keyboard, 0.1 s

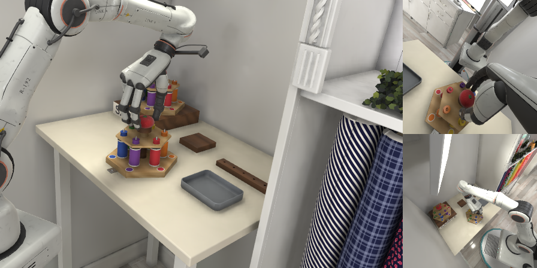R -111 442 1060, 0 100 2, -63 1 -78, 62, tips 21 23 177, 34 106 178, 9 107 178, -14 60 81, -31 58 74. Camera 587, 5 41 91, 99 -12 0

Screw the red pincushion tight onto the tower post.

> r1 q11 z4 ring 0 -1 7 little 0 -1 4
